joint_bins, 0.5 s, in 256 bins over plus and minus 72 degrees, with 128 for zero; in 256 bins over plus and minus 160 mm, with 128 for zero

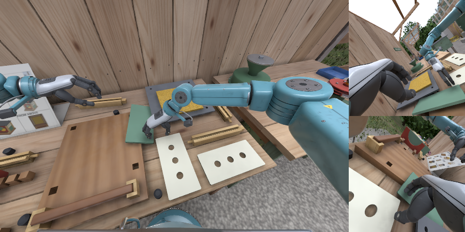R joints 93 13 -101 86 107 -45 -35, 444 70 50, 0 0 -100, -14 99 0, 58, tips 15 11 124, 24 83 125, 7 84 125. L joints 57 78 -48 98 148 -52 -65, 485 290 216, 18 -56 -81, -42 70 -58, 25, tips 15 -27 124, 23 -67 125, 6 -67 125. Torso joints 289. Base. Head 0 48. Camera 154 0 493, 67 0 -74, 0 -100 0

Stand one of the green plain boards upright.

128 128 128 128 128 128 128 154 128 128 128 128 128 128 128 128 128 124 88 137 83 123 89 94 69 128 128 128 128 128 128 128 128 128 129 128 128 128 128 128
